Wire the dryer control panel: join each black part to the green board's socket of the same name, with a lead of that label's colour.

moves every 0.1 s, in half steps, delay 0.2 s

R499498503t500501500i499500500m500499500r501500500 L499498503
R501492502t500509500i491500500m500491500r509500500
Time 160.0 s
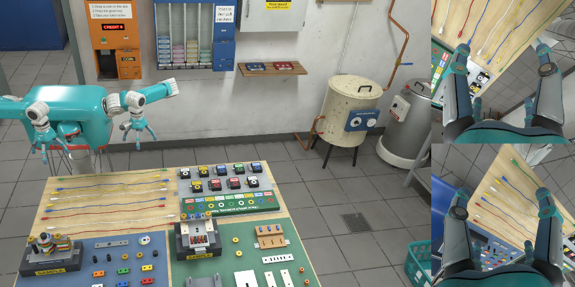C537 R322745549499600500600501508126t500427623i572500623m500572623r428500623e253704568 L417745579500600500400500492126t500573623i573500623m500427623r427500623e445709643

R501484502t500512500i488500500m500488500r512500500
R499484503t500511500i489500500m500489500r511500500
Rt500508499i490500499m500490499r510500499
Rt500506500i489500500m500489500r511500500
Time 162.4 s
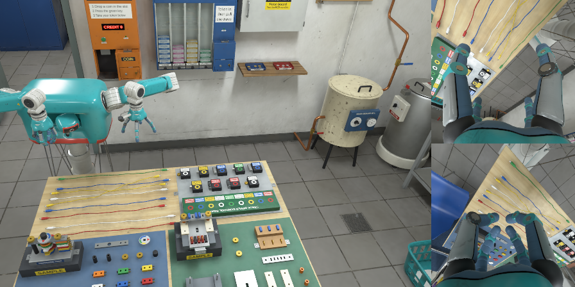C537 R322729549500600500600500508026t500480623i519500622m500519622r481500622e255697567 L417731579500600500400500492126t500573623i573500623m500427623r427500623e446699642

R499462503e501472497 L500460500e502464499
R500458500e502470499 L501458502e502462499
R501456502e503468498 L499456503e502462499
R499454503e502466499 L499456503e502462499
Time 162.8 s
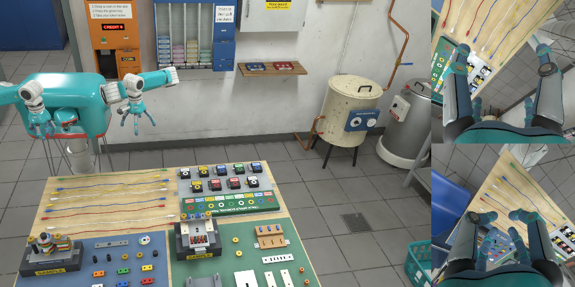C537 R322720549499600500600501508029t500479623i522500623m500522623r478500623e256690567 L417722579500600500400500492126t500573623i573500623m500427623r427500623e446690641

R499458503e501468497 L501458502e502462499
R499458503e502468499 L500458500e502462499
R501458502e502468499 L498458501e502462499
R500454500e503466498 L499454503e502462499
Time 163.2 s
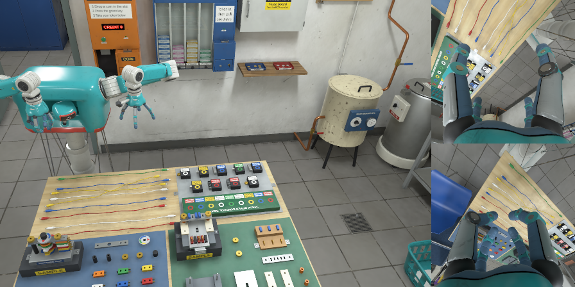C537 R322710549499600500600501508029t500479623i522500623m500522623r478500623e257683566 L417712579500600500400500492126t500573623i573500623m500427623r427500623e446682641

R498452501e503464498 L501454502e502460499
R498456501e502466499 L501454502e502460499
R501458502e502468499 L499456503e502464499
R501458502e502468499 L498458501e502464499
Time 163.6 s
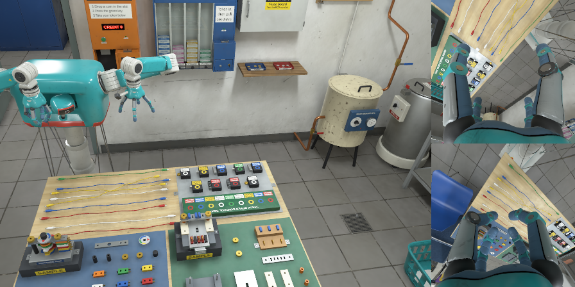C537 R321701549499600500600501508029t500479623i522500623m500522623r478500623e257675566 L417703579500600500400500492126t500573623i573500623m500427623r427500623e447673641

R501456502e502468499 L500458500e501464497
R499456503e503468498 L501456502e501464497
R499458503e501468497 L499458503e502464499
R499458503e503468498 L499456503e502464499
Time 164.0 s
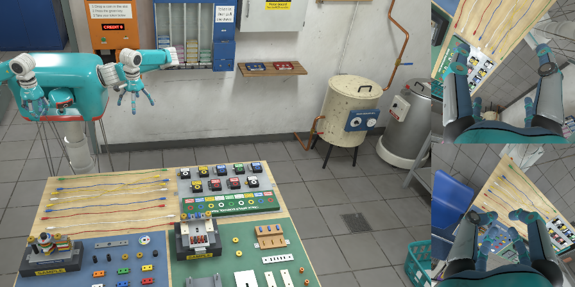C537 R322692549499600500600501508029t500479623i522500623m500522623r478500623e258667566 L417694579500600500400500492126t500573623i573500623m500427623r427500623e447665640

R501458502e503470498 L499458503e501466497
R500462500e503472496 L501464502e503468498
R498470501e497472495 L501470502e503468501
R499480503e496480497 L498480501e502480499
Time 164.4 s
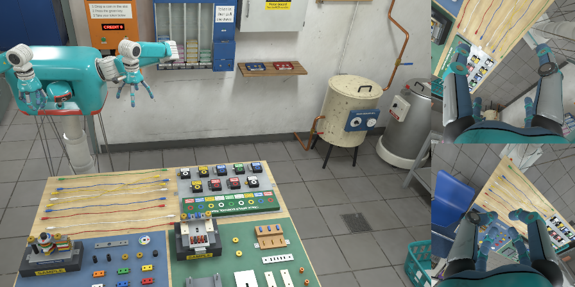C537 R322683549499600500600501508029t500479623i522500623m500522623r478500623e259661565 L417685579500600500400500492126t500573623i573500623m500427623r427500623e447657639

R499488503 L499488503e501494497
Le501504497
L501496502
hold
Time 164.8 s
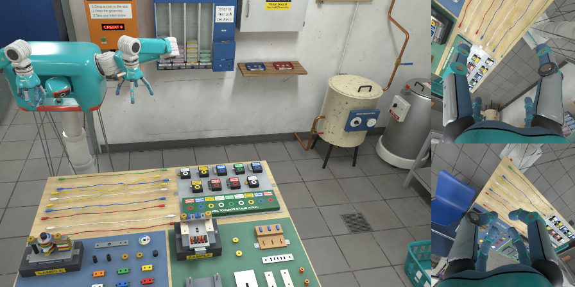C537 R321681549499600500600501508029t500479623i522500623m500522623r478500623e258658565 L417683579500600500400500492126t500573623i573500623m500427623r427500623e448655639

hold
hold
B500500502
B499500507
B497500516
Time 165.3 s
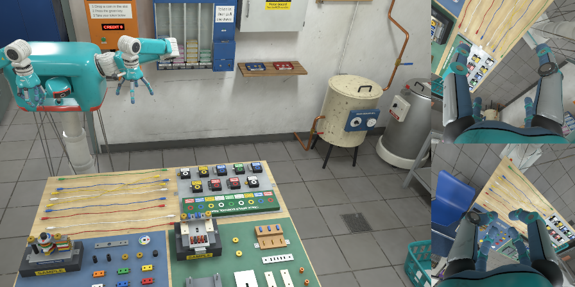C537 R321681549499600500600501508029t500479623i522500623m500522623r478500623e259658565 L417683579500600500400500492126t500573623i573500623m500427623r427500623e448655639

B496500524
R502496508 B496501530
B495502536
L501498502 B493503543
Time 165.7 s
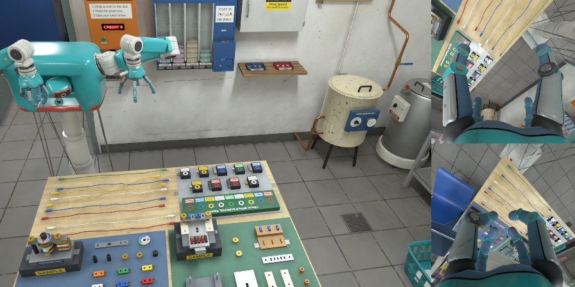C537 R326681551499600500599501513029t500479623i522500623m500522623r478500623e263658564 L420683586500600500401500487126t500573623i573500623m500427623r427500623e447655649

B492504550
B492505558
R500496504 B491507564
B490508571
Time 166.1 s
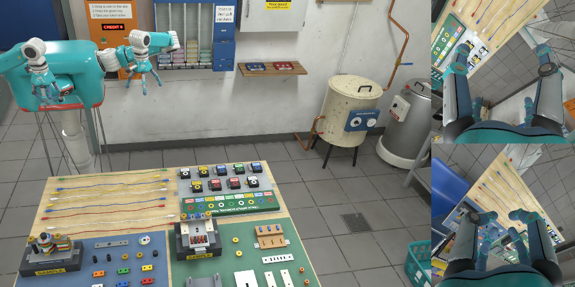C537 R336681557499600500597501524029t500479623i522500623m500522623r478500623e273658562 L425683603500600500403500475126t500573623i573500623m500427623r427500623e445655671

L501498502 B489510578
R501498502 B489511584
B489513590
B489515595
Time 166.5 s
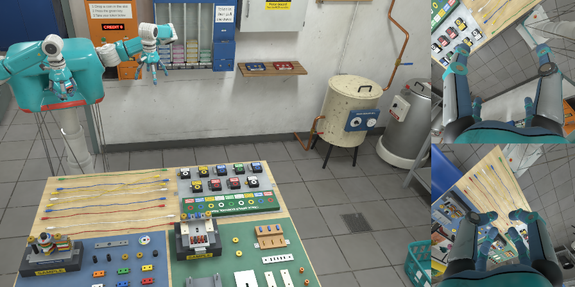C537 R350681568499600500591501541029t500479623i522500623m500522623r478500623e287658562 L430683629500600500409500459126t500573623i573500623m500427623r427500623e436655700

B489517600
L500498500 B490518605
R499496503500498500500 L499496503 B491520610
B491522608
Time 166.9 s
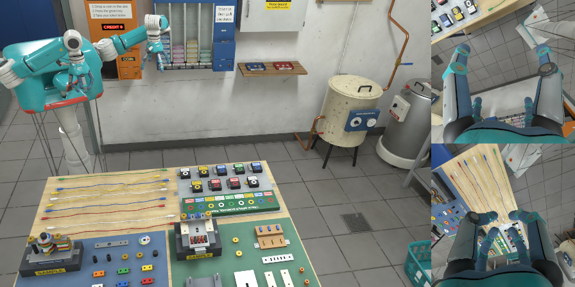C537 R364681585499600500580501560029t500479623i522500623m500522623r478500623e305658566 L429683662500600500420500440126t500573623i573500623m500427623r427500623e419655733

R502498499 B491525604
B491527606
L500498500 B492528605
B492531600
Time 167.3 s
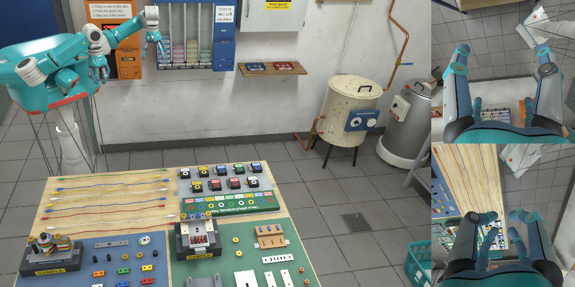C537 R377681606499600500562501579029t500479623i522500623m500522623r478500623e324658573 L420683697500600500438500422126t500573623i573500623m500427623r427500623e393655764

B491533593
B491535590
B491537592
B491539585
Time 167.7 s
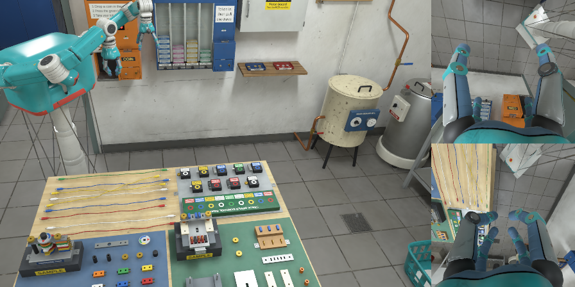C537 R384681628500600499542501591029t500479623i522500623m500522623r478500623e341658583 L406683725500600500457500410126t500573623i573500623m500427623r427500623e364655784

B492542572
B492543573
L500496500 B493544565
B494547545
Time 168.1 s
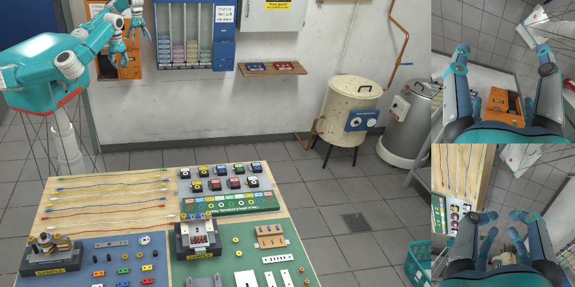C537 R387681648500600500522501598029t500479623i522500623m500522623r478500623e354658595 L387683748500600500478500403126t500573623i573500623m500427623r427500623e334655796

R503498496500502500500 B494549541
B494550534
L502498499 B494551521
R498498497 B495552519
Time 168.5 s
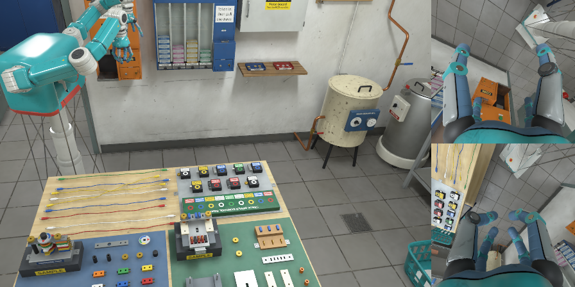C537 R388681661500600499509501600029t500479623i522500623m500522623r478500623e361658602 L374683761500600500491500400126t500573623i573500623m500427623r427500623e319655800

B495552516
B498554497
L503500498 B501555492
B507555489
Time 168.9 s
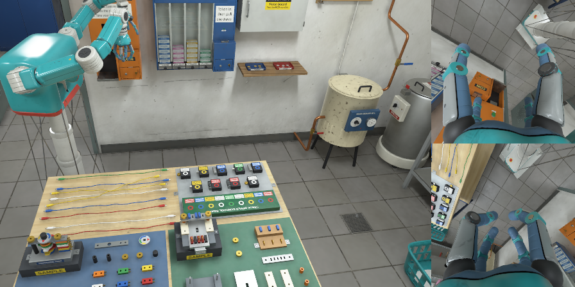C537 R387681666500600499504501600029t500479623i522500623m500522623r478500623e365658606 L368683765500600500496500400126t500573623i573500623m500427623r427500623e311655801

B514555486
B520554487
B525554488
B530554489
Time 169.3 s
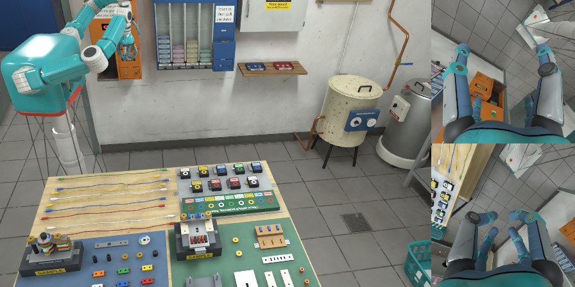C537 R394681669500600499500501600029t500479623i522500623m500522623r478500623e374658608 L372683767500600500500500400126t500573623i573500623m500427623r427500623e315655802

B536554491
B541554493
B546554495
B551553496
